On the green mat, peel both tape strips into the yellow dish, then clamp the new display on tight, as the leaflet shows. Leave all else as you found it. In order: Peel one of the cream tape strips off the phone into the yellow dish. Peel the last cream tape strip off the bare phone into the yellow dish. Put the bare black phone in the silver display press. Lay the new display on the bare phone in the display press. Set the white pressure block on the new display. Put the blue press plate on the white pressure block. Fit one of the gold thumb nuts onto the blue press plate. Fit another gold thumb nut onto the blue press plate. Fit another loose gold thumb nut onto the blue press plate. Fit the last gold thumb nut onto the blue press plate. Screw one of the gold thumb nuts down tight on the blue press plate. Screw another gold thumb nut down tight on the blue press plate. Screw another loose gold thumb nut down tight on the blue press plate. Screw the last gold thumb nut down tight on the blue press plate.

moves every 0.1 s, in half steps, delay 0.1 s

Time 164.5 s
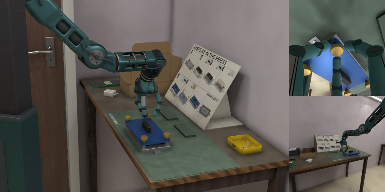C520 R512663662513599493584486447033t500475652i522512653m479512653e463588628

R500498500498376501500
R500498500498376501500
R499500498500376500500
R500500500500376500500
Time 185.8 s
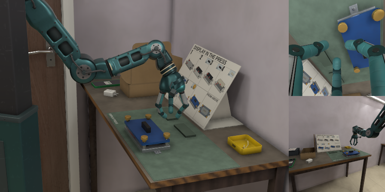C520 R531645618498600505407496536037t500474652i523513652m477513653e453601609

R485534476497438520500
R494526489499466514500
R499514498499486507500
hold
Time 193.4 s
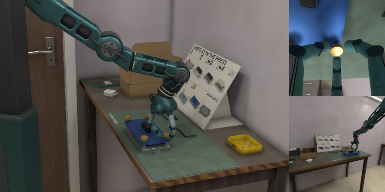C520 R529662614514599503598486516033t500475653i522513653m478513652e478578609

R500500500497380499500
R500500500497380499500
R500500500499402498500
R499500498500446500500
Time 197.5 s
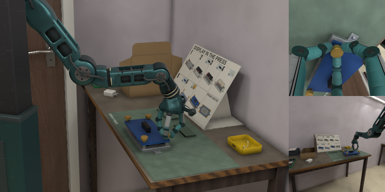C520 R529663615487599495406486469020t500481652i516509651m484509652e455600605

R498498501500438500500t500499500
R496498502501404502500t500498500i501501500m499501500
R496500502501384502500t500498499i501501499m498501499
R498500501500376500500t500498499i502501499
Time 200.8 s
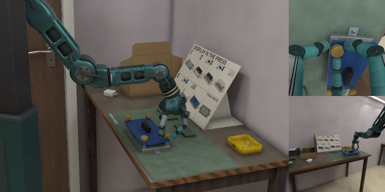C520 R530662615486599501401486506033t500475652i521512652m478512652e455600607

R498500501500528500500t500510500i492495500m508495500
R497500499501564502500t500509500i493496500
R499500498501596502500t500504499i494497498m506497498
R497502499498616501500t500509495i488493493m511493493
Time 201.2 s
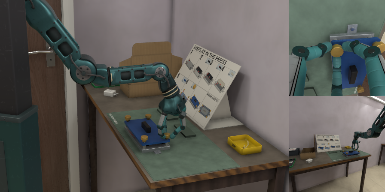C520 R529662615487599506408485537022t500481653i517510653m483510653e456599608

R497502499498622501500t500515491i481489488m518489488
R497500499498626501500
R497500499500626500500
R498498501500624500500
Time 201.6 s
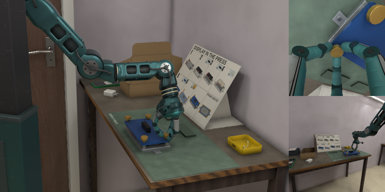C520 R529663614494599513459485590020t500482652i516509652m484509651e461595611

R498498501500624500500
R498498501501624502500
R498498501501624502500
R499498503501624502500
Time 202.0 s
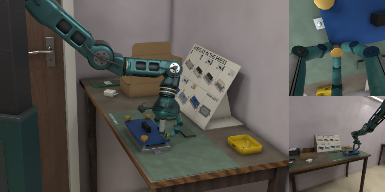C520 R529663615508599512555485582020t500482651i516509652m484509651e472584611

R499498503500624500500
R499498503500624500500
R501498502500626500500
R501498502501626502500
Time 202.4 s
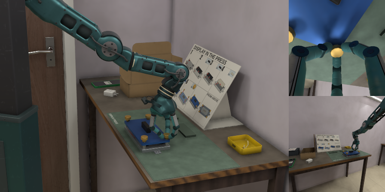C520 R529663615515599503597485520020t500482651i516509652m484509651e477579609

R501498502502624499500
R501498502502624499500
R503498501502624499500
R503498501502624499500
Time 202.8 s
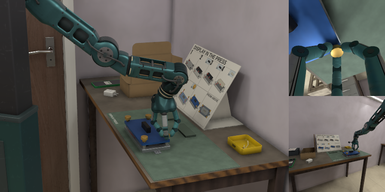C520 R529663615510599489568486428020t500482651i516509652m484509651e471586604

R503498501500624500500
R502498499500624500500
R502498499499624498500
R502498499499624498500
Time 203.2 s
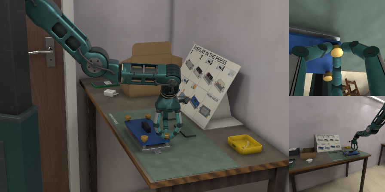C520 R529663615499599485497485401020t500482651i516509652m484509651e464593603

R502498499499624498500i483489489m516489490
R501498497499622498500i483489489m516489490
R501498497499618498500i483489489m516489490
R500498500501580497500i483489489m516489490
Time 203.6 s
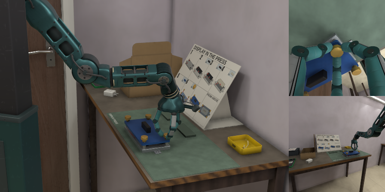C520 R529663615487599492415485449020t500482651i515509651m484509651e456599605

R500498500501534497500i484489489m516489490
Rt500512494i485489491m515490491
Rt500509496i489492494m510492494
Rt500507497i491493495m509493495
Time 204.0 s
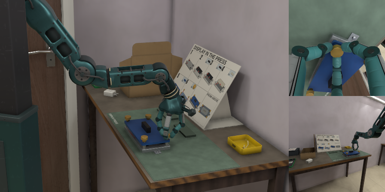C520 R529663615487599496405486472020t500482651i516509651m484509651e454600605

R500498500498490501500t500503499i496497498m504497498
R500498500498478501500t500500499i500500499m501500500
R498500501501446502500t500499500i501500500m499500500
R498500501501410502500t500499500i501501500m499501500
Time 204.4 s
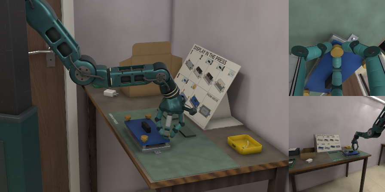C520 R529663615487599493412486454023t500480652i517510652m483510652e455599605

R498500501500386500500t500498500i501501500m498501500
R498500501500378500500t500498500i502501500m498501500
R498500501501376502500t500498500
R498500501501376502500
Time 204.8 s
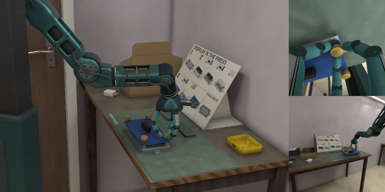C520 R529663615497599485476485404028t500477652i519511652m481511652e461595603

R497500499500374500500t500499500i502501500m498501500
R499500498500376500500t500498500i502501500
R499498498501376502500m498501500
R499498498501376502500
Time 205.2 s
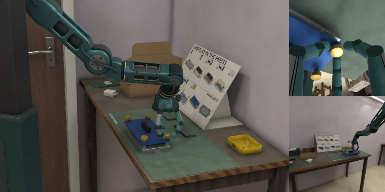C520 R529663614509599488560485422032t500476652i521512652m479512652e471587604

R498498501501376502500i501501500
R498498501500376500500
R500498500500376500500
R499500498498376501500
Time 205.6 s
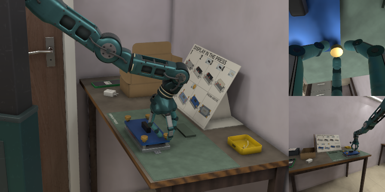C520 R529663614515599501599485499033t500475652i522513652m478512652e477579608

R500498500498376501500
R500500500498376501500
R502500499500376500500
R500500500499376498500
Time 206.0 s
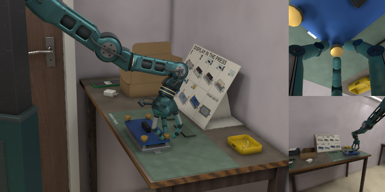C520 R529663614509599512563486576033t500475652i522513652m478512652e473583611

R500500500499376498500
R500500500499376498500
R503500501500376500500
R501502502500374500500
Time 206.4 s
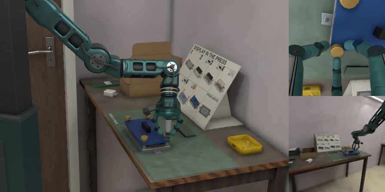C520 R529663615496599514479485597033t500475652i522513652m478512652e464592611

R501500502499376498500
R498500501501376497500
R500500500502378499500
R500502500500382500500
